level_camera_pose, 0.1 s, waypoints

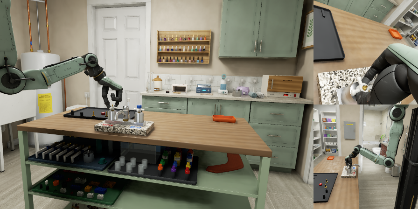R -236 197 1079, 0 100 0, 85 0 53, 6, tips 20 38 148, 21 74 150, 8 53 86, -13 48 76. Base. Camera 1143, 0 17 99, 100 -2 0
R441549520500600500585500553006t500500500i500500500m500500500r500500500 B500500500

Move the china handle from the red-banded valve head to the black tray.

R441545520500600500585500553000t501512497i502487496m500500496r500500498
